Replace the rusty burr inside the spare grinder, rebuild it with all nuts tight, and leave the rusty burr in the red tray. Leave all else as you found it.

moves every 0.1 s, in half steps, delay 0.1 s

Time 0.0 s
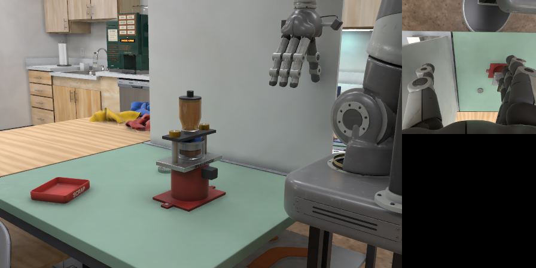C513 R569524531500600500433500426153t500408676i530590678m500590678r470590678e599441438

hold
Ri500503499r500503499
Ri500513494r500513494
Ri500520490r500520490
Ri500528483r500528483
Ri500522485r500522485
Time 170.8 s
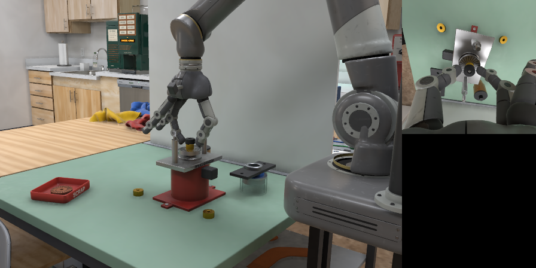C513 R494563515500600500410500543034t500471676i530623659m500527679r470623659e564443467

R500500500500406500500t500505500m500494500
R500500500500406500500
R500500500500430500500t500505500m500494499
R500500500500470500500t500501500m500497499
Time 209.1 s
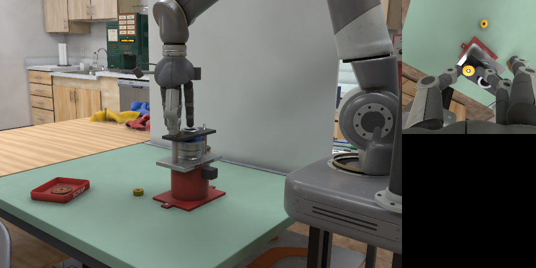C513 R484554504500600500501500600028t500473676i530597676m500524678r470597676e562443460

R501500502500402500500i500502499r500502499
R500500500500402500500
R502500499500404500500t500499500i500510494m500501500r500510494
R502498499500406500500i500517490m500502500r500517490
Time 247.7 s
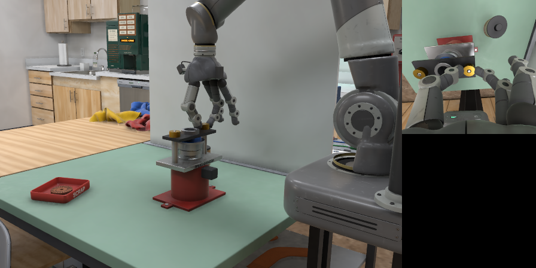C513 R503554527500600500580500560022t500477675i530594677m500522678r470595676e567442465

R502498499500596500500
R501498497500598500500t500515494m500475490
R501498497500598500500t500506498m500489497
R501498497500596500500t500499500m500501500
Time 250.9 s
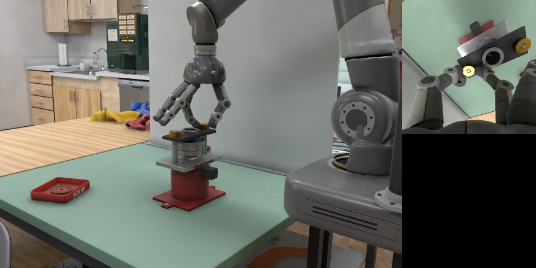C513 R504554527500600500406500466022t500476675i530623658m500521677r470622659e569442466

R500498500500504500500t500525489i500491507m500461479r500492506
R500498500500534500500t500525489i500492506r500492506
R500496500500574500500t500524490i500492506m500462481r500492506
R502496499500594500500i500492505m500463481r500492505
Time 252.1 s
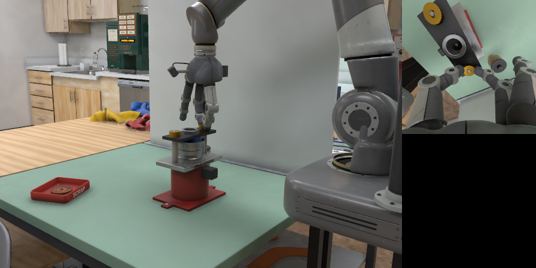C513 R503554527500600500477500597020t500477675i530602673m500521677r470599675e568442465

R502496499500596500500t500518493i500497501r500497501
R502496499500598500500
R502496499498598501500i500498501r500498501
R502496499498596501500i500497501m500470486
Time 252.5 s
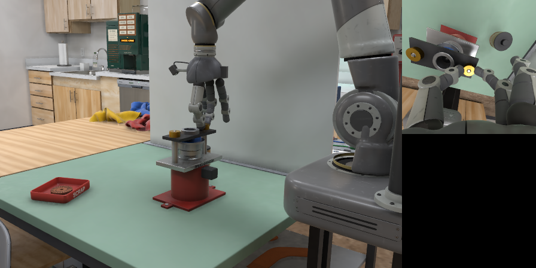C513 R504554527500600500549500587020t500477675i530598675m500521677r470596676e567442465

R502496499500596500500t500518493i500496501
R501496497500598500500m500471487
R501496497500598500500t500517493m500472487
R501496497500596500500t500516494m500473488
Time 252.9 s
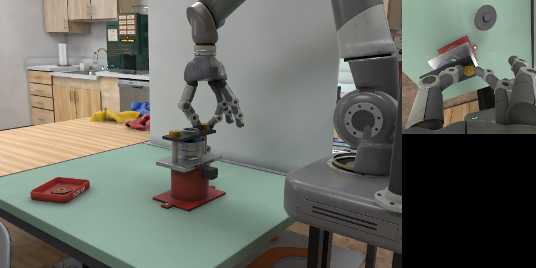C513 R504554527500600500595500530021t500477675i530594676m500521677r470595676e567442465

R501496497500596500500t500508497m500487495
R501496497500596500500t500499500m500500501
R501496497500584500500t500499500m500502500
R500498500500544500500t500498500m500503500
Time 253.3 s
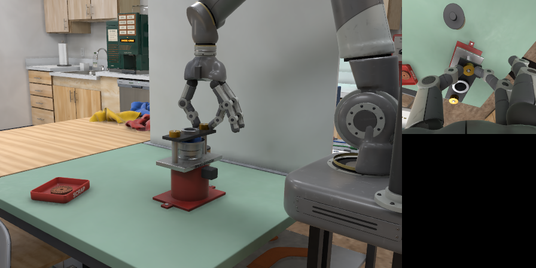C513 R504554527500600500591500459023t500475675i530594676m500521678r470595676e567442464

R501498502500496500500t500497500m500504500
R500496500500448500500i500502499r500502499
R500494500500416500500i500507497m500503500r500507497
R500494500500404500500t500498500i500515492r500516491
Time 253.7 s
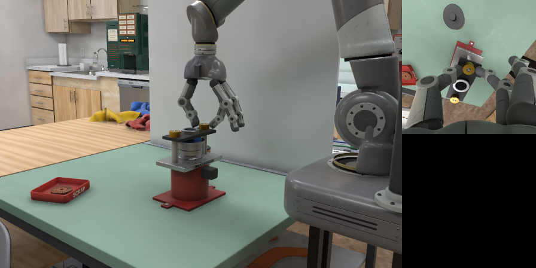C513 R504553527500600500596500473029t500473675i530595676m500525678r470596676e567442464

R500496500500404500500i500521488m500502500r500517490
R502498499500404500500i500519488r500516489
R502500499500404500500i500515489r500514490
R500500500500404500500t500499500i500509493r500510492
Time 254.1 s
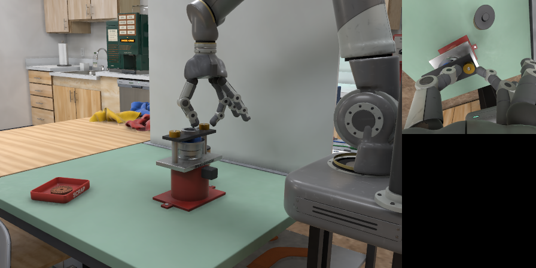C513 R504552527500600500589500545033t500471676i530617663m500527678r470615665e568442464

R500500500500404500500i500506495r500507494
R500500500500404500500r500504497
R500500500500404500500r500503498
R500500500500404500500
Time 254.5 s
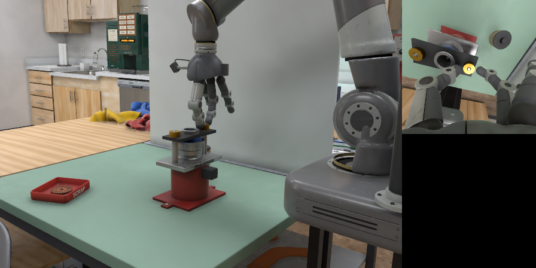C513 R504553527500600500535500594034t500470676i530624657m500527678r470625657e568442465

R500500500500404500500
R500504500500404500500
R500508500500406500500
R500506500500404500500
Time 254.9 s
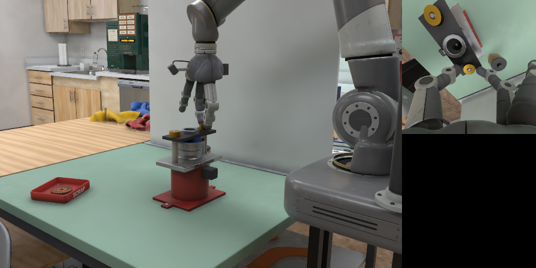C513 R504553527500600500462500593034t500470676i530624657m500527678r470625657e568442465

R500502500500404500500
R501500502500404500500
R500500500500404500500
R500500500500406500500t500503500m500496500
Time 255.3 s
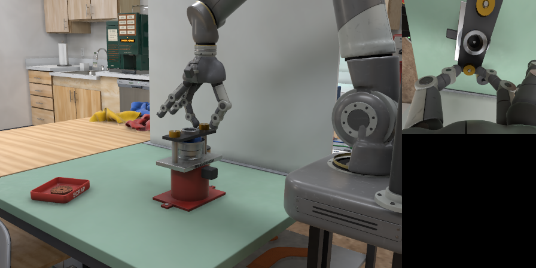C513 R504554527500600500410500543034t500470676i530624657m500527678r470625657e569442466

R500500500502404499500t500504500m500495500
R500500500502404499500t500504500
R500500500500430500500t500504500m500496500
R500500500500470500500t500504500m500497500
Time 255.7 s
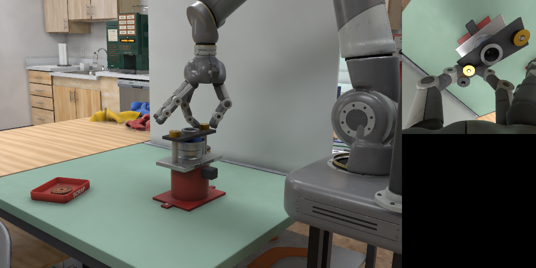C513 R504554527500600500404500473026t500474676i530624657m500523678r470625657e569442466

Rt500503499i500499501m500494498r500499501
Rt500512496i500495505m500479492r500496503
Rt500521491i500493506m500467484r500493506
R503500501500526500500i500492506r500492506
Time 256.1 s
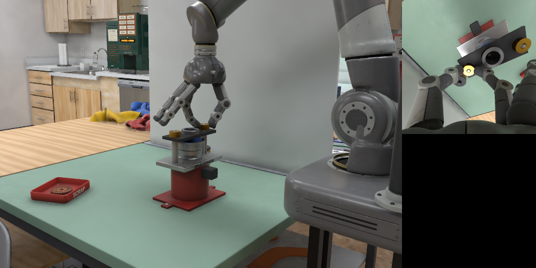C513 R504554527500600500406500467021t500476675i530622659m500520677r470622659e569442466

R503498501500566500500t500520492i500492506m500469486r500492506
R503498501500592500500t500518493i500492506m500471487r500492506
R503498501500598500500t500517494i500492505m500472488r500492505
R503498501500598500500t500516494i500492505m500473488r500492505
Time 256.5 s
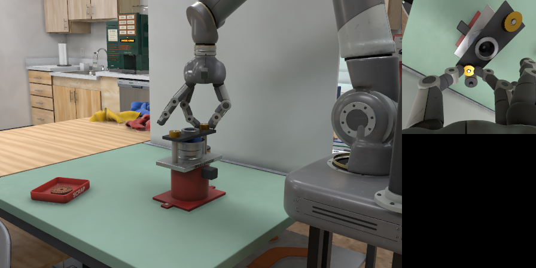C513 R504554527500600500402500517020t500477675i530612667m500520677r470613666e569442466

R502498499498598501500i500492505r500492505
R502498499498598501500t500515494i500492505m500475489r500492505
R503498501500598500500t500514495i500492505m500476490r500492505
R502498499500598500500i500494503r500493504
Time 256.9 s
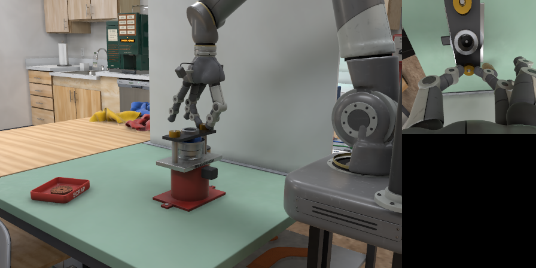C513 R503554527500600500439500580020t500477675i530602673m500520678r470603672e568442466

R502498499500598500500
R502498499500600500500
R504498498500598500500t500513495i500498501m500477491
R504498498498598501500i500497501m500478491r500499500e494502492
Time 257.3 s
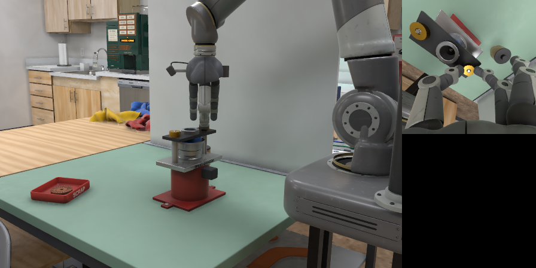C513 R504554527500600501510500600020t500477675i530598675m500520678r470598675e568442465

R502498499498598501500
R502498499500598500500r500499500
R503498496500598500500r500498501
R501498497500598500500
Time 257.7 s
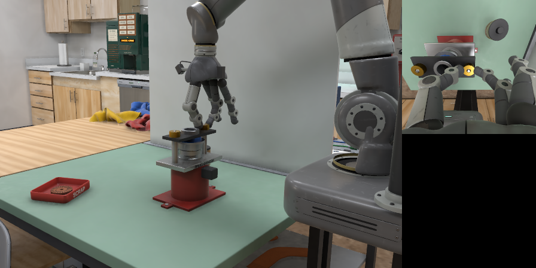C513 R504554527500600500575500566020t500477675i530595676m500520678r470596676e567442464

R501498497500598500500
R501498497500598500500
R501498497500598500500
R501498497498598501500
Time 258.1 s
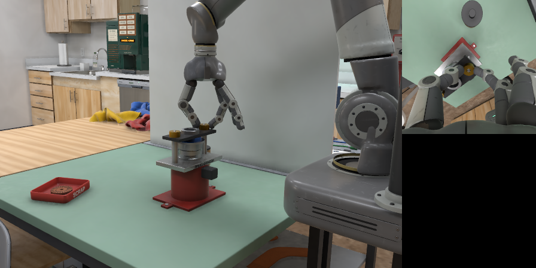C513 R504554527500600500600500498020t500477675i530595676m500520678r470595677e566442464

R501498497498592501500t500510497m500484494
R500498500500556500500t500503499m500494498
Rt500499500m500501500
R500498500500504500500t500498500m500502500
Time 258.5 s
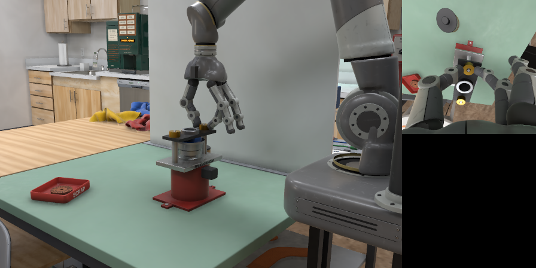C513 R504554527500600500585500448023t500476676i530595676m500521678r470595677e566442463

Rt500497500m500502500
Rt500497500m500503500
hold
Ri500507497m500503500r500507496
Rt500499500i500517491r500517491
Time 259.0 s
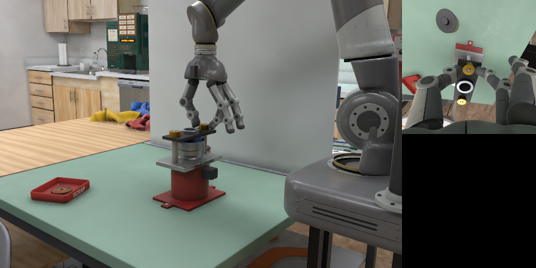C513 R504554527500600500585500447030t500472676i530595676m500525678r470595676e566442463

Rt500499500i500520488m500502500r500523486
Ri500519487
Rt500499500i500514489r500511491
Ri500510492r500508493
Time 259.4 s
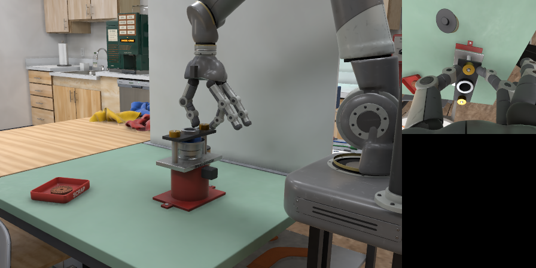C513 R504554527500600500585500447033t500471676i530616664m500527678r470617664e566442463

Rr500506495
Rr500504496
R501498502i500502499r500502498
R501482502500496500500
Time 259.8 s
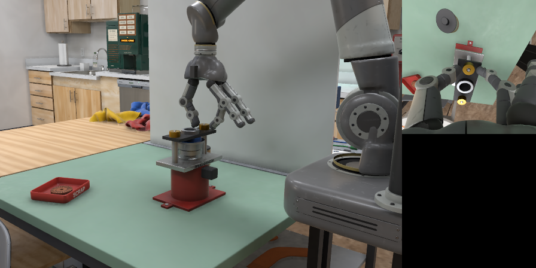C513 R504554527500600500585500447034t500471676i530624658m500527678r470623658e566442463

R500466509500488500500t500496500m500504500
R499476532500466500500t500487500m500513500
R496498561500442500500t500480500m500520500
R496520577500428500500t500482500m500517500
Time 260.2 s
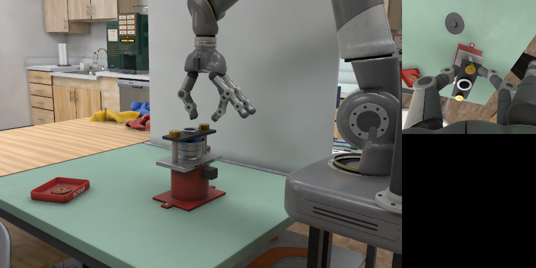C513 R504549532500600500593500465047t500464676i530625657m500535678r470624657e566442464

R496530577500422500500
R496538577500418500500
R495550575501414502500
R496558565501416502500
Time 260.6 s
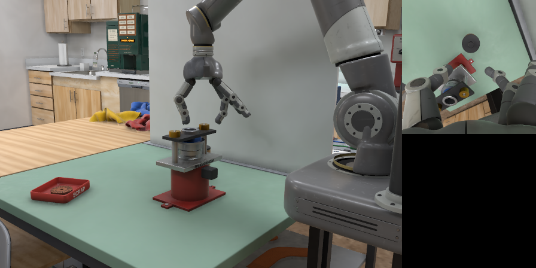C513 R502556549500600499597500525075t500450676i530625657m500548678r470624657e556447474

R498554544503430501500
R499544523503450501500
R499526507501474502500
hold
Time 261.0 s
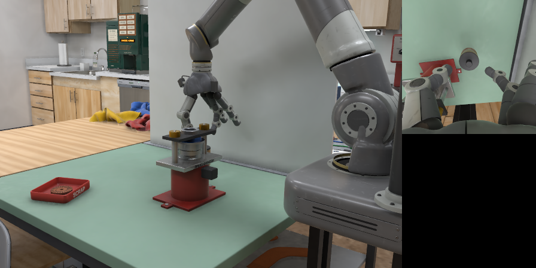C513 R502567558500600499575500566075t500449676i530625657m500548678r470624657e550452484

hold
hold
R500520500
R498544501
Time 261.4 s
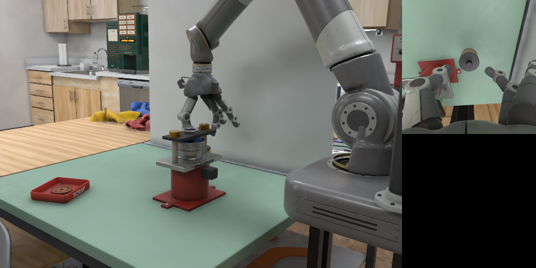C513 R502568558500600500574500567075t500449676i530625657m500548678r470624657e550452485

R498558501
R500558500502500499500
R502552499
R500540500t500504500m500496500
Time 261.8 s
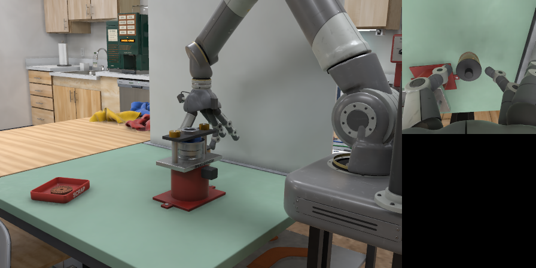C513 R502580558500600500574500567075t500449676i530625657m500548678r470624657e547455488

R500522500t500512500m500488500
Rt500512500m500488500
Rt500512500m500488500
R500500500t500502500m500496499
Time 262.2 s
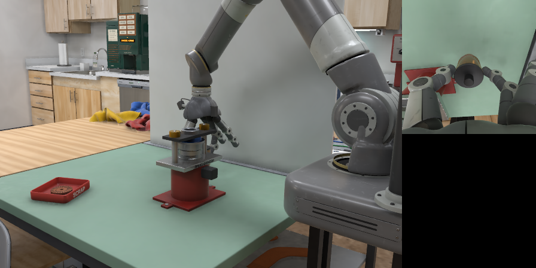C513 R502584558500600500575500567057t500458676i530625657m500538678r470624657e545457490

Rt500506499i500497503m500489497r500496503
Rt500511497i500493506m500480494r500494505
Rt500514497i500493506m500478494r500492506
Rt500516496i500492506m500477494r500492506
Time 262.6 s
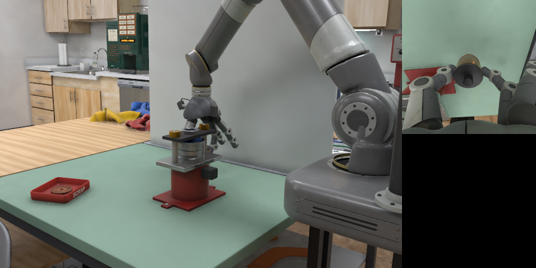C513 R502584558500600500575500567054t500460676i530621661m500537678r470620660e545457490

Ri500492506r500492506
Ri500492506r500492505
Ri500492505r500492505
Ri500492505r500492505
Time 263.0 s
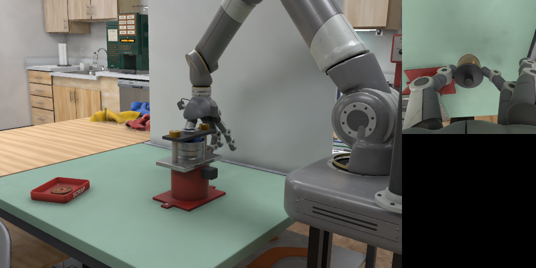C513 R502585558500600500575500567053t500460676i530612668m500537678r470610667e545457490

R500494500500496500500i500493504r500493504
R499470498500476500500i500492504r500494504
R499442498500452500500i500493504r500494504
R501424493500426500500i500494503r500494503
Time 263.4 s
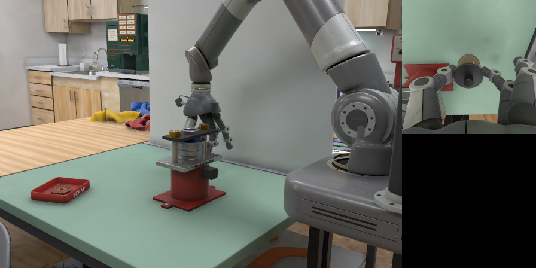C513 R502580558500600500565500576053t500460676i530602673m500537678r470602672e546456490

R500420491500410500500i500495502r500493504
R497418486499404498500
R496420480499402498500i500497501
R495424473497402499500
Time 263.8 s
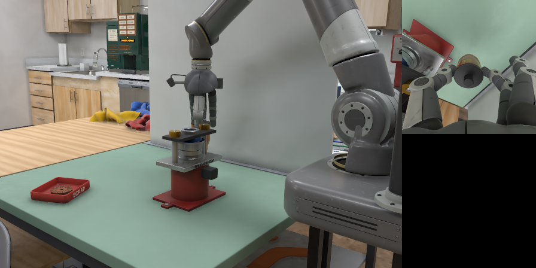C513 R501562555500600501502499600053t500460676i530596676m500537678r470596676e555451485

R495426469497404499500
R494428463500402500500
R493432456500402500500
R492436450499402498500
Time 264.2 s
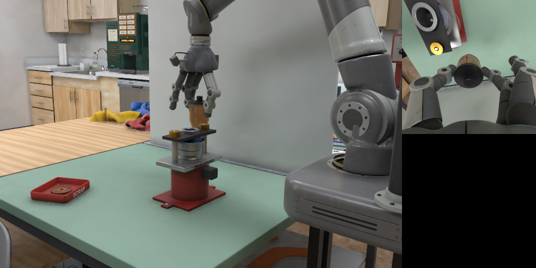C513 R500546547499600501433499574053t500460676i530595676m500537678r470595676e562446478

R490442447499402498500
R488446439499400498500
R487452432499398498500
R486458426499394498500
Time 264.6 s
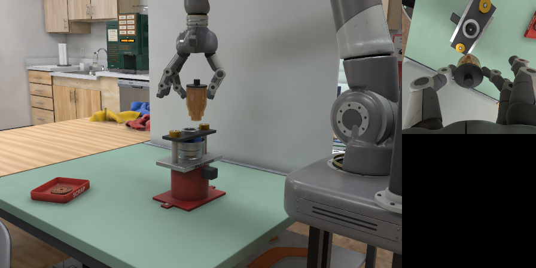C513 R498533535500600501400500507053t500460676i530595676m500537678r470595677e568443470

R485472422499396498500
R484492420499398498500
R488516439500418500500
R494534472498450501500
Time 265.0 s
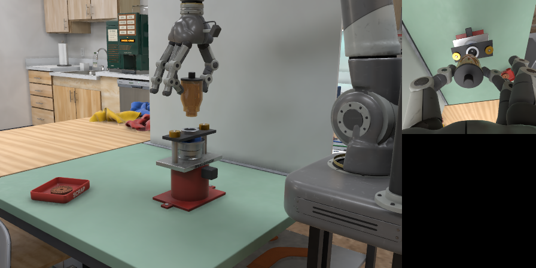C513 R494529518500600501424501435053t500460676i530595676m500537678r470595677e573441462

R499532494497478499500
R500516500499494498500
hold
hold
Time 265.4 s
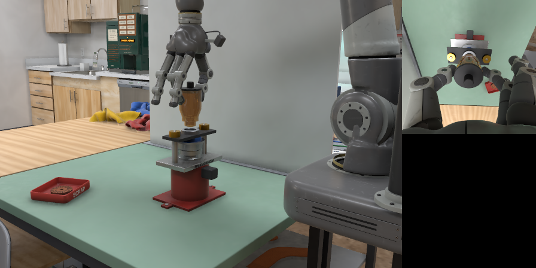C513 R494534516501600500436501423053t500460676i530595676m500537678r470595677e573441461

hold
R501512502
R500522500
R500526500
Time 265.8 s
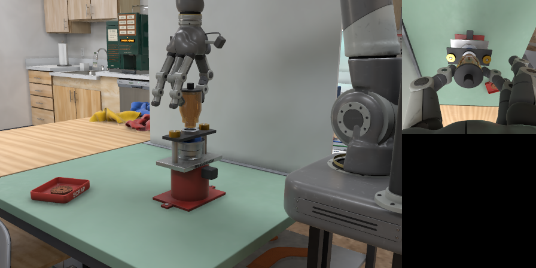C513 R494536515501600500436501423053t500460676i530595676m500537678r470595677e573441461

R501522502
R502512499
R500504500
hold
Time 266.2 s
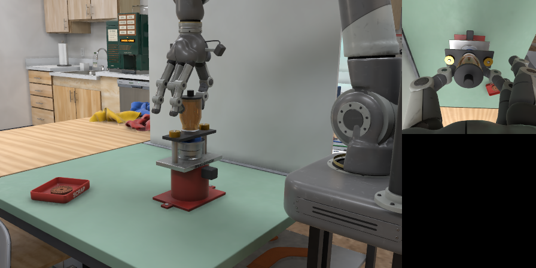C513 R494540516500600500436501423053t500460676i530595676m500537678r470595677e572441462

hold
Rt500511497m500482496
Rt500504499m500494499
Rt500499500m500501500
Rt500498500m500502500
Rt500497500m500503500
Rt500496500m500503500
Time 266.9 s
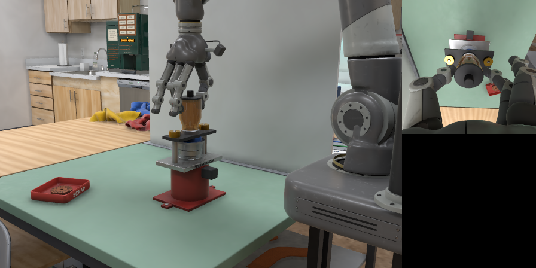C513 R494540516500600500436501423058t500458676i530595676m500539678r470595677e572441462

Rt500490500i500514493m500509500r500514492
Rt500492500i500520489r500522487
Ri500522486r500523486
Ri500515489r500516489
